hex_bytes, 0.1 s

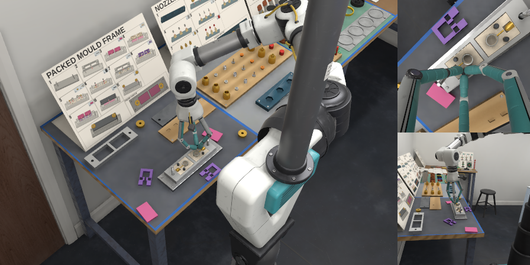R 2 1334 1031, 15 99 -7, -90 16 40, 4, tips 0 -8 199, 7 4 199, -8 5 200. Base. Camera 2182, 0 78 63, 100 -1 0

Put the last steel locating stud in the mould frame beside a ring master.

8048068087FB7F6801FFF800800800800800800800800800800800800
